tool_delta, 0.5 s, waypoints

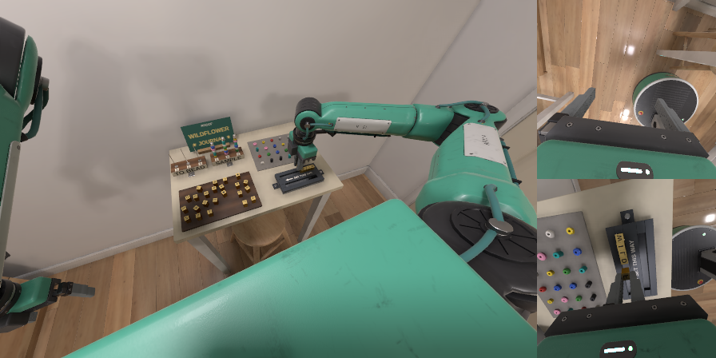R 110 497 435, 1 100 0, 34 0 -94, 13. L -503 528 16, 0 100 0, 91 0 41, 110. Base. Head -24 53. Camera 561, 0 80 60, 100 0 0

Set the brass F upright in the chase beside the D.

R500500517500500500487 L500500500500500500500 B500500500
